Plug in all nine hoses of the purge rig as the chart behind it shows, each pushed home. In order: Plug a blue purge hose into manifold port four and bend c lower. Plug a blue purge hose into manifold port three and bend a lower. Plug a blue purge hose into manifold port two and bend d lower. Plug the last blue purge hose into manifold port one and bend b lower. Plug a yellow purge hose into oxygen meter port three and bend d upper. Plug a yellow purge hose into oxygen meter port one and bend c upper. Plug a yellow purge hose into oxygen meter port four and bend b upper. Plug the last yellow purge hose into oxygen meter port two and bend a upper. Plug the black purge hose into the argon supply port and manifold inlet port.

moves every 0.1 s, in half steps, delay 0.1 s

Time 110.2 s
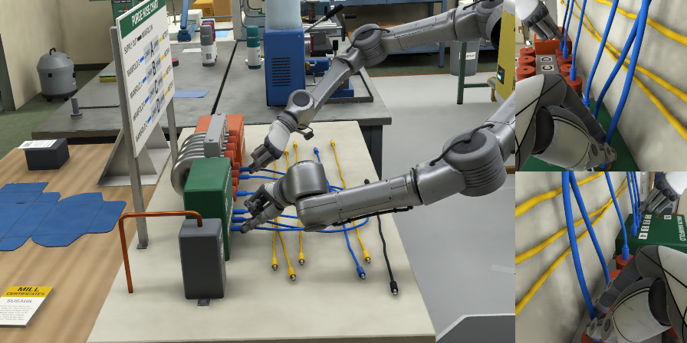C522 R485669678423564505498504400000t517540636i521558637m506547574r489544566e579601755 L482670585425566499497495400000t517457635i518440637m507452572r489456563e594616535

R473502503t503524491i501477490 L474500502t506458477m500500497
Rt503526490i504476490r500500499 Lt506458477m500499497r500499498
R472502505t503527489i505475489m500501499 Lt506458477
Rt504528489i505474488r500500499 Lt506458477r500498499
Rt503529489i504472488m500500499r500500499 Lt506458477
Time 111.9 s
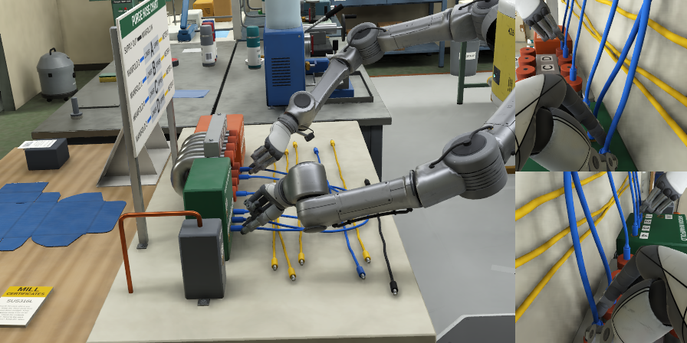C522 R485670679423563505497504400006t516535634i517566635m507548578r489544571e579599757 L482670585425566499497496400006t516465634i517434635m507452576r489456570e596616532

R518470499 L518470499t500499500m500500502
R517464500t500501500 L517464500i500501500m500500502
R517466500 L516466502
R511476500 L511476500
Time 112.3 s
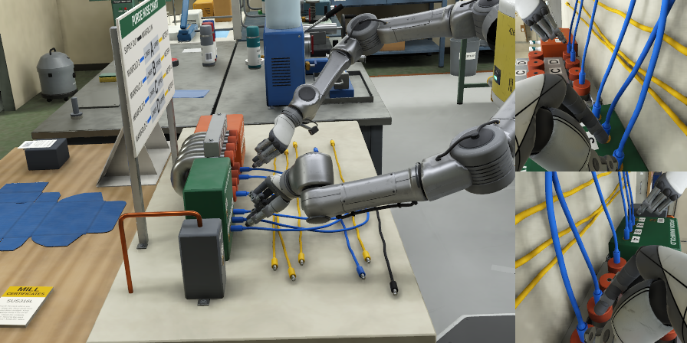C522 R489663678422563505497504400007t516534634i517567635m507547580r489544572e579591759 L486663585424565499497496400007t516466634i517433635m507452579r489456572e598610527

L507488502m500501501
Lm500501501
hold
hold
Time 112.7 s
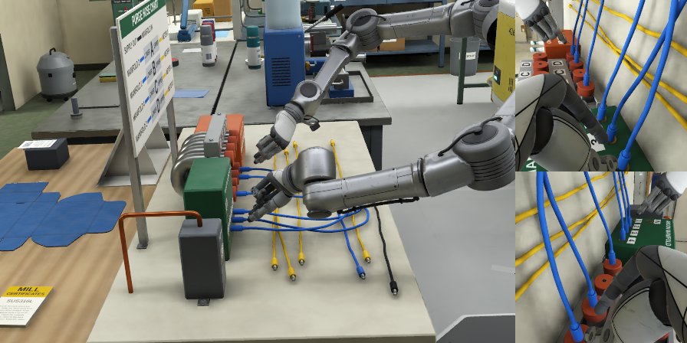C522 R489662678422563505497504400007t516534634i517567635m507547580r489544572e578589759 L487662585424565499497496400006t516466634i517433635m507453580r489456572e599609526

R510492499500504500500 L507492502499496501500
R516488499499510501500e488466487 L513488502499490501500
R520484498499518501500e482450478 L520484503501482501500
R523484495499524501500e481438468 L524484502501476501500
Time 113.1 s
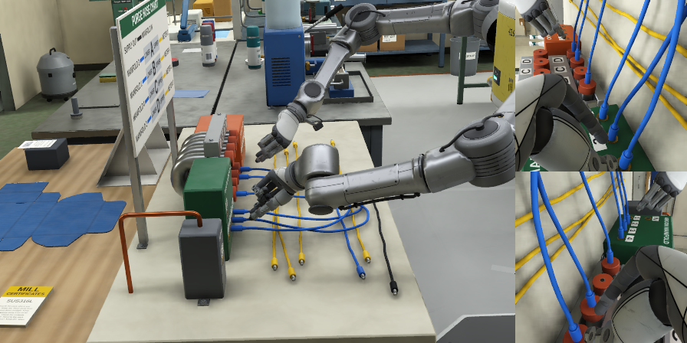C522 R491660678423562510490503401007t516534634i517567635m507547580r489544572e577582758 L489661585424565493505496400006t516466634i517433635m507453580r489456572e599605523

R520486498500522500500 L521486505501478501500
R516492499500518500500 L515490505501482501500
R513498502500516500500 L513498507500486500500
R510494502499514501500 L511494512500488500500
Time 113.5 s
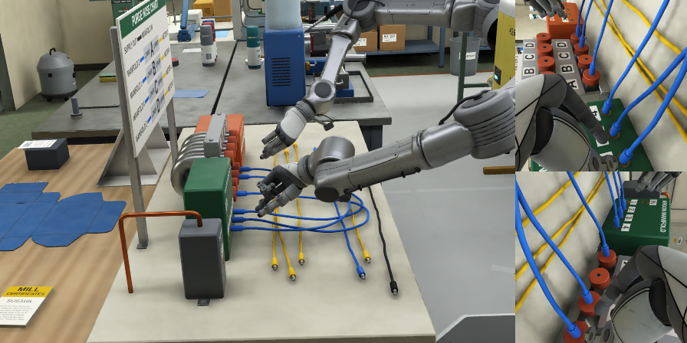C522 R495659678425562521475503403007t516534634i517567635m507547580r489544572e574573752 L492659585425564483520497402006t516466634i517433635m507453580r489456572e596588523

R511494500499514501500 L514494512500488500500
R513496499500518500500 L517492506501482499500
R516496499501526501500 L518494499501474501500e454408562
R520496501500532503500 L520496492500468503500e470450544
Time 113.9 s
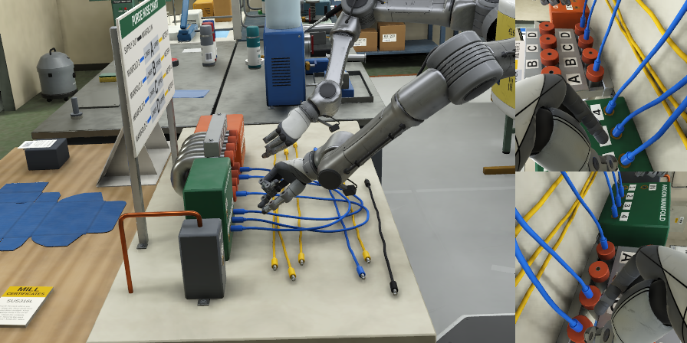C522 R497658678428562529464502407007t516534634i517567635m507547580r489544572e573570749 L494658587427564476530499405006t516466634i517433635m507453580r489456572e588569531

R525496506500534503500 L527500488499464501500e482476528
R531498518500536503500e491494470 L534502484499462501500e491494511
R533498532500538503500e492498480 L543504479497462503500e500512497
R536500543500538503500e497504491 L549506473497464503500e506524486
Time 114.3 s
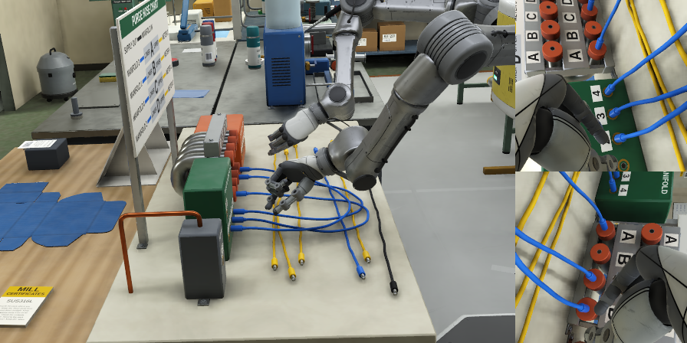C522 R503658683438561549438500421007t516534634i517567635m507547580r489544572e570568742 L501657581436562455558500418006t516466634i517433635m507453580r489456572e585561535

R541502555500536503500e500506503 L555504468497464503500e515532475
R543502566500536503500e503508511 L559504461497462503500e521542469
R546502575503538503500 L564504454498462504500e525546465
R547504582503538503500 L567504448498464504500e528540465
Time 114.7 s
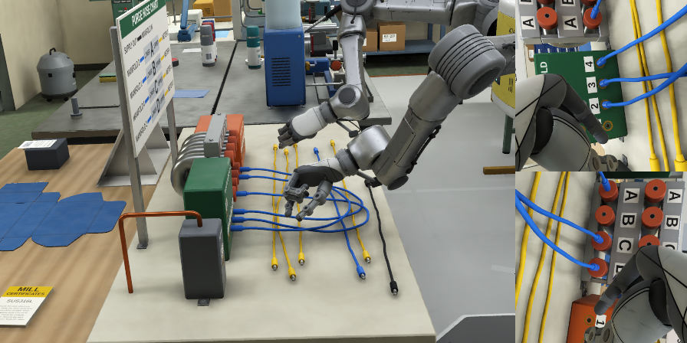C522 R511658695450561562421499438007t516534634i517567635m507547580r489544572e571568744 L512658573448561440576501435006t516466634i517433635m507453580r489456572e588566530

R548504586500538503500 L567504445498464504500e528538468
R548506586500538503500 L565506447497464503500e522534477
R547508585503538503500 L564510448497462503500e512528489
R543512580503538503500 L558512451497462503500e503520497
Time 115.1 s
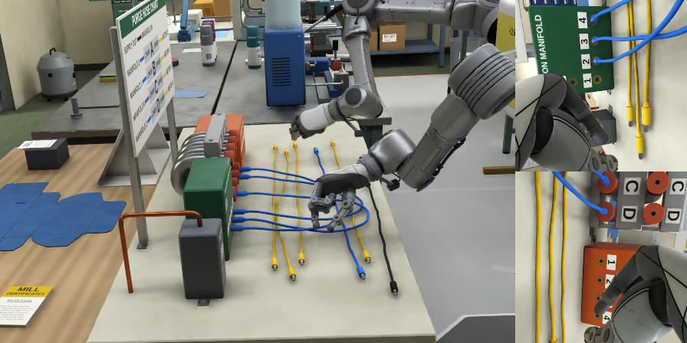C522 R522660714468559574407497463007t516534634i517567635m507547580r489544572e574570751 L527659560465560428591502458006t516466634i517433635m507453580r489456572e595573523

R539516576501538501500 L552516453497464503500
R535518569501536501500 L548518458497464503500
R530516555501532501500 L541516467497468503500
R524516543501528501500e500520506 L532518475499474501500
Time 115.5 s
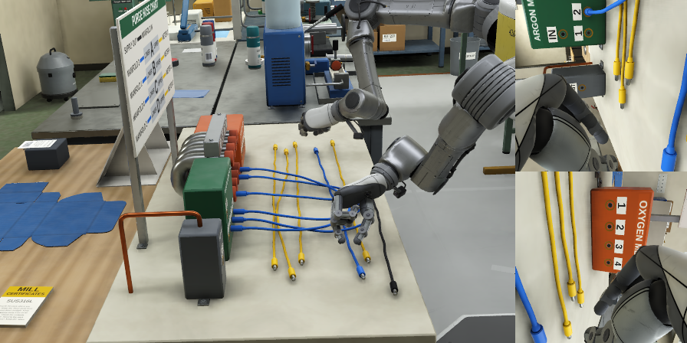C522 R531663730489558580401496489007t516534634i517567635m507547580r489544572e577574757 L539663550485558420599504484006t516466634i517433635m507453580r489456572e597578521

R515514530503520500500e496514496 L520514484499480501500
R509512519503514500500 L514510489499486501500
L507504496
L503500500
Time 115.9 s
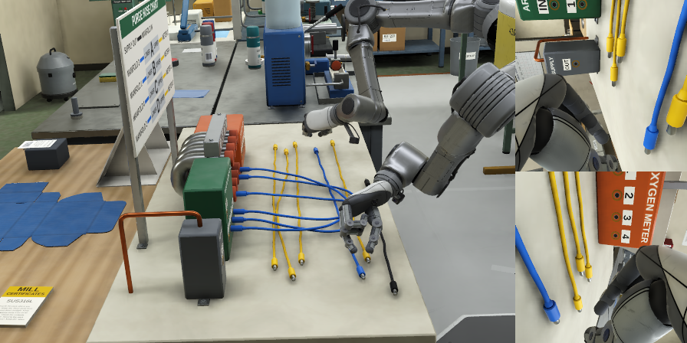C522 R534666736500557582400496503007t516534634i517567635m507547580r489544572e577578758 L544666546495557418600505497006t516466634i517433635m507453580r489456572e596581522

hold
hold
R503506500499496501500t499498500i499502500 L501506504500496500500
R503516497499492501500 L500516506500490500500
R504526496500490500500 L498526510500486500500
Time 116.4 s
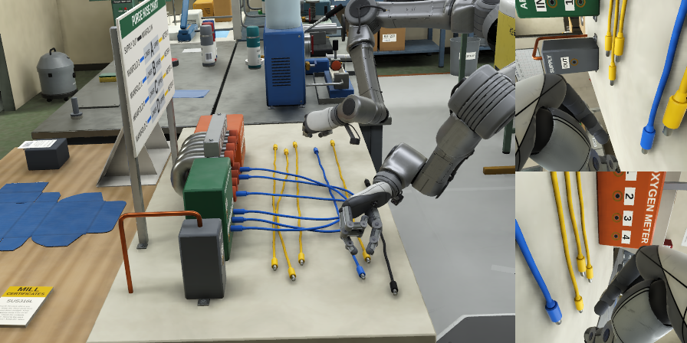C522 R534667735498558582400495501008t516533634i517568635m507547580r489544572e577578758 L544667547497557418600505500006t516466634i517433635m507453580r489456572e596582523

R504532496500490500500 L497532511500484500500
R503536497500492500500i500501500 L498534507500488500500
R503536500 L503534503e487526518
R503528500 L503528500e491514511
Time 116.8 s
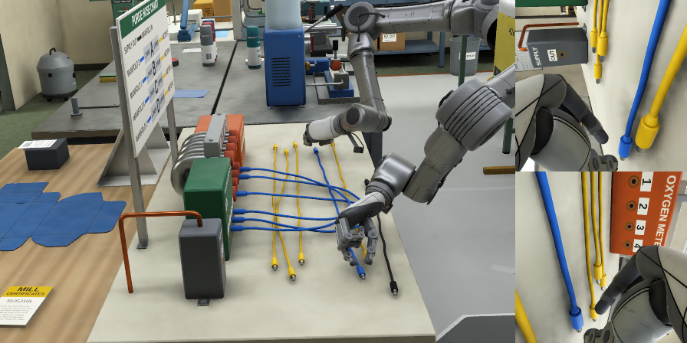C522 R534675734493557582400496494010t516532634i516569635m507548580r489544572e577583758 L543674548505557418599504509006t516466634i517433635m507453580r489456572e592589527

R503522500 L503522500
R503516500 L503516500
R501510501t500501500i500499500 L501510501t500499500i500501500
Rt501505500i500496500e496498493 L501502501t501496500i500504500
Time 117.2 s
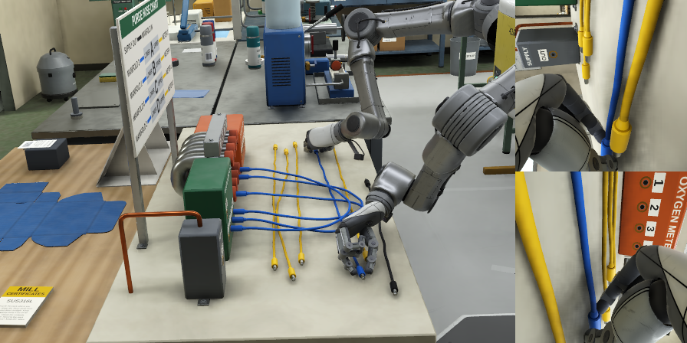C522 R534679734493557582400496494010t515532634i517569635m507548580r489544572e577588756 L543679548505557418599505509007t516466634i517433635m507453580r489456572e591593529

R501502504t501505500 L501502499
Rt501505500i500496500 Lt501496500i500504500
Rt501506500i501496500 Lt500497500i500501500
Rt501506500i500496500 Lt501489497i502510497m500500499r500500498
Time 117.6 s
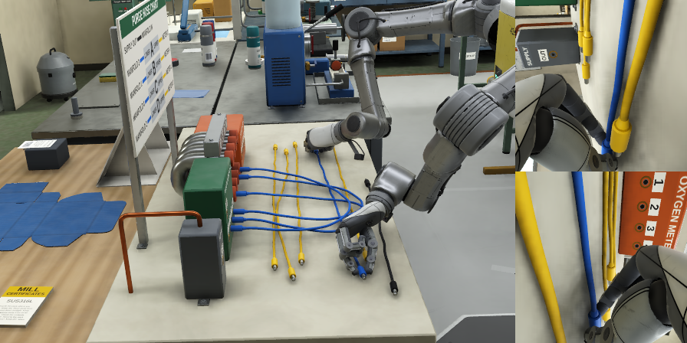C522 R535679734493557582400496494006t516534635i517565635m507547580r489544572e576587756 L543679548505557418599504509004t516465635i517436636m507453580r489456572e591593529

Rt501507499i500496500 Lt503477491i504521491m500500497r500500497
Rt501504499i500499500 Lt504468486i506528486m500500496r500500497
Rt502515495i502489496m500500499r500500498 Lt504469486i505526487r500500497
R500496503t503527490i504478490m500500496r500500497 L500496500t504469487i505527487m500500497r500500497
